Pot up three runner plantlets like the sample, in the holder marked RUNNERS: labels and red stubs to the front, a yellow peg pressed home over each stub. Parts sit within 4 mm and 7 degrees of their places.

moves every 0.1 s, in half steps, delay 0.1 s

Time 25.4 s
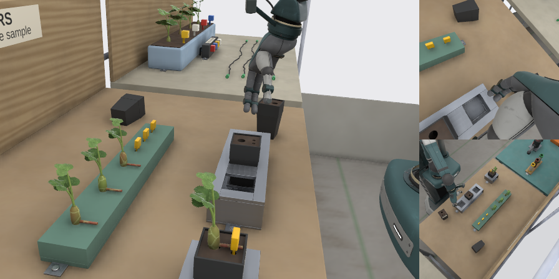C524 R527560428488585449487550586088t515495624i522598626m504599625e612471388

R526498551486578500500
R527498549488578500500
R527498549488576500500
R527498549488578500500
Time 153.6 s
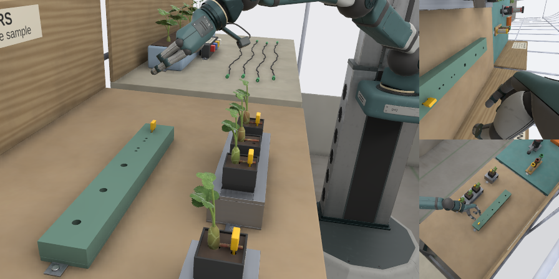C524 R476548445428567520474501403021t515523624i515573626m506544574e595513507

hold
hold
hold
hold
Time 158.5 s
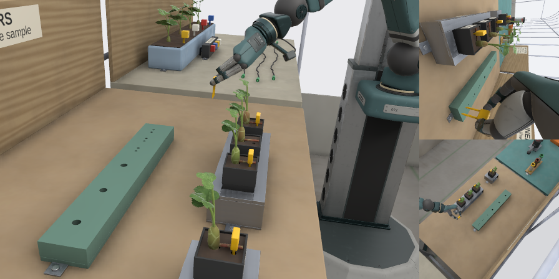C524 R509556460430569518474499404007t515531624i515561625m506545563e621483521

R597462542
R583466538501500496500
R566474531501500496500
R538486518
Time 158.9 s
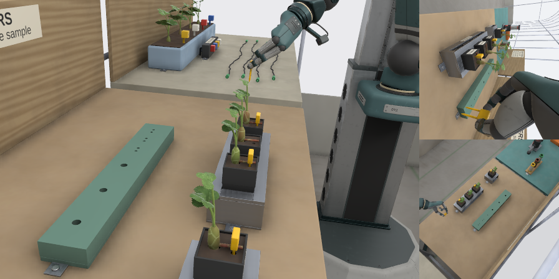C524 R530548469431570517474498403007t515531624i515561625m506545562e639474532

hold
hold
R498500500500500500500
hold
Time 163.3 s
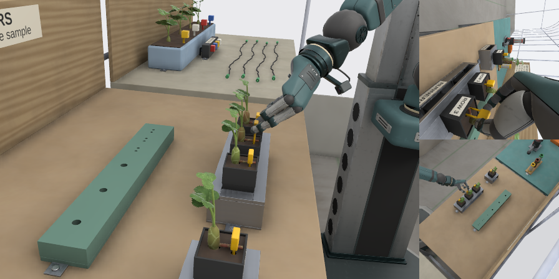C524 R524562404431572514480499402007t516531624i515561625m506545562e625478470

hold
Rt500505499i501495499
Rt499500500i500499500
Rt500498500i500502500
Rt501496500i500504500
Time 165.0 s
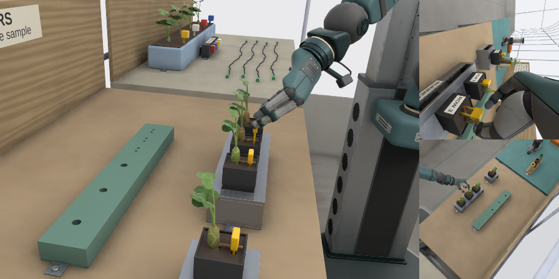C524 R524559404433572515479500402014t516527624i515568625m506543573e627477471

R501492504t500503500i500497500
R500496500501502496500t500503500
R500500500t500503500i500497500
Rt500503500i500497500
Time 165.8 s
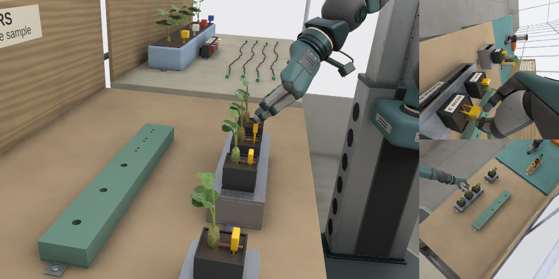C524 R525557405438577517477504403003t515534624i516562625m506543574e627477471

Rt500503500i500496500
Rt500503500i499502500
Rt500499500i500501500
Rt501503499i501496499
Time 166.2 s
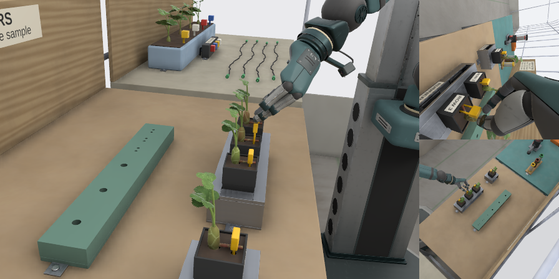C524 R525557405438577517477503403000t515538624i516560625m506543574e627477471

Rt500502500i500498500m500500501
Rt500503501i500497501
Rt500502501i500498501
Rt500504500i501495500
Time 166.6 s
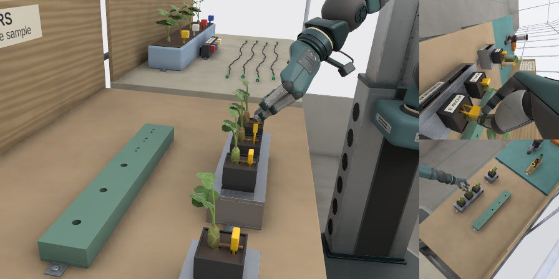C524 R525557405438577517477503403000t515539625i516557626m506543574e627477471

Ri501494500
R501502504t500507498i501493498m500500499
R501504506t501514494i502486494m500500497
R499506504t501514495
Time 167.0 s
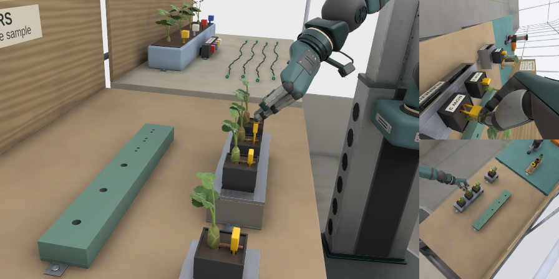C524 R525558406438577518477504403000t515542624i517553626m506543574e627477471

R500508502t501505499i501496499m500500497
R500512500t501503499i501497499m500500497
R498514500i501497499m500500497
R498514500t500503498m500500497
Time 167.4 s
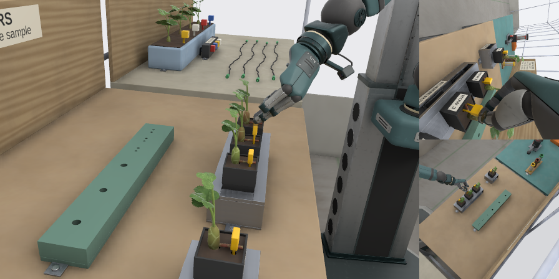C524 R525559406438577518477503403000t515542624i517553625m506543570e626477471

R498516500m500501498
R498516498i500498499
R498516498
R498516500
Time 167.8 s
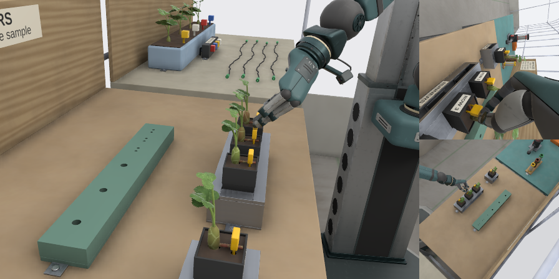C524 R525561406438577518477503403000t515542624i517553625m506544567e625478470

R498514500m500500501
R500512500
hold
hold
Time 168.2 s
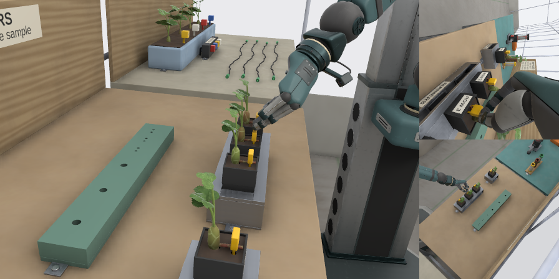C524 R525562406438576517477503403000t515542624i516553625m506544568e625478470

R498510500t501503499i501499500
R500502500t500501499i501500500
R506492499t500496500i500504501m500500502
R521482495500498498500t500485501i499514501m500499505
R535472496500496500500t500490500i499508500m500500505
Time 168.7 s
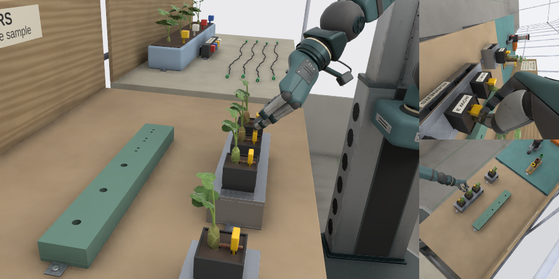C524 R525562406438577517477503403000t515541623i517555625m506544569e626478470

R546454503500494500500t500483500i499516500m500499503
R552438515t500482500i499518500m500500502
R555428523
R552430527500498500500
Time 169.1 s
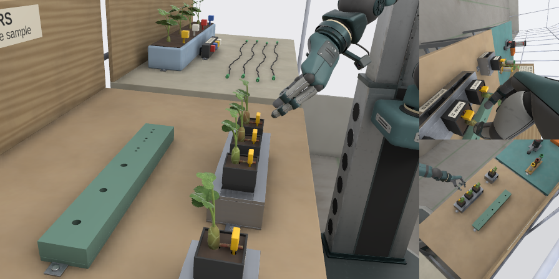C524 R534552406438577515480503402022t515522624i516573626m506543574e635474476

R543444525i500502500
R529458519
R515476510
Ri500499499
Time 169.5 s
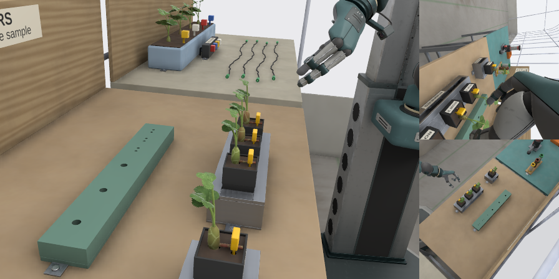C524 R544539411437577514481503402034t515513624i515581626m506544575e646471484

Rt500501500
hold
hold
hold
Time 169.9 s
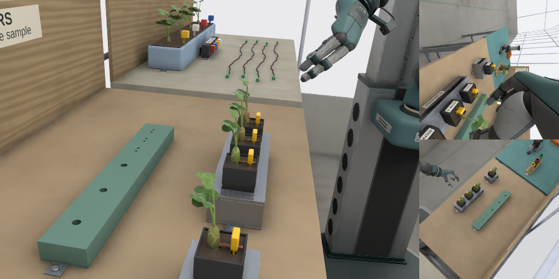C524 R544538412438577515481503402033t515514624i515579625m506544575e647471485

hold
hold
hold
hold
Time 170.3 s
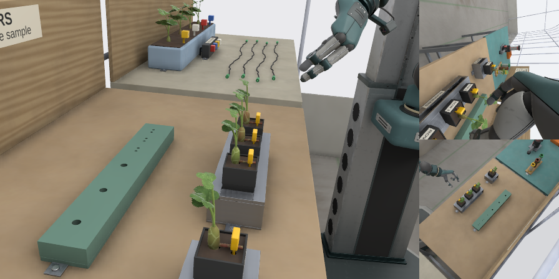C524 R544538412438577515481503402033t515514624i515580625m506544575e647471485

hold
hold
hold
hold
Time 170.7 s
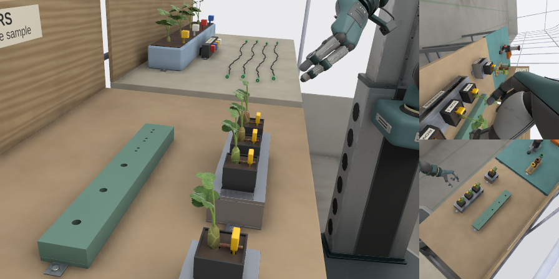C524 R544538412438577515481503402032t515514624i515580625m506544575e647471485

done
